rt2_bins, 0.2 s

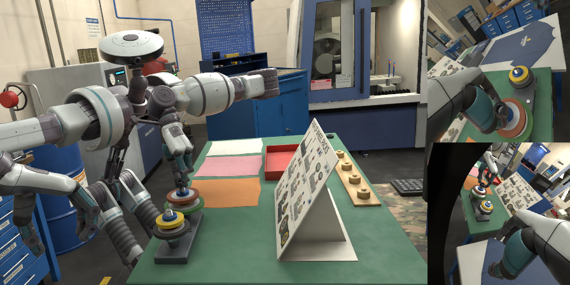R 583 -656 226, 0 -1 -100, 32 95 -1, 58, tips 21 18 154, 30 97 155, 6 97 155. L 507 -222 161, 0 0 -100, -92 40 0, 18, tips 21 -30 153, 23 -82 155, 9 -56 79. Base. Camera 1184 -946 546, -57 77 -28, 82 57 -11

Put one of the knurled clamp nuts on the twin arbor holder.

0 128 128 128 128 128 128 129 128 128 128 128 128 128 128 128 128 128 128 125 128 128 128 249 128 128 128 128 128 128 128 128 128 128 128 128
